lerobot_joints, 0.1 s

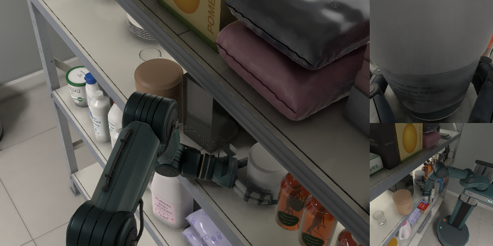R joints 52 0 66 100 -98 80 -104, 186 -528 40, -67 -73 -14, -73 68 0, 89, tips 0 -54 122, 10 50 123, -10 50 123. Torso joints 951. Camera -379 59 1034, 59 -38 -71, -55 -84 0
{"j1.pos": 52.1, "j2.pos": 0.4, "j3.pos": 66.1, "j4.pos": 99.8, "j5.pos": -97.5, "j6.pos": 80.0, "j7.pos": -104.1, "grip.pos": 84, "thumb_x.pos": 0.0, "thumb_y.pos": -53.7, "thumb_z.pos": 121.7, "index_x.pos": 9.7, "index_y.pos": 49.9, "index_z.pos": 122.6, "middle_x.pos": -9.7, "middle_y.pos": 49.7, "middle_z.pos": 122.6, "t1.pos": 951.3}

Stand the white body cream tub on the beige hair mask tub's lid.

{"j1.pos": 52.1, "j2.pos": 0.4, "j3.pos": 66.1, "j4.pos": 99.8, "j5.pos": -97.5, "j6.pos": 80.0, "j7.pos": -104.2, "grip.pos": 68, "thumb_x.pos": 0.0, "thumb_y.pos": -24.0, "thumb_z.pos": 123.2, "index_x.pos": 9.7, "index_y.pos": 28.5, "index_z.pos": 124.4, "middle_x.pos": -9.7, "middle_y.pos": 28.3, "middle_z.pos": 124.4, "t1.pos": 951.3}
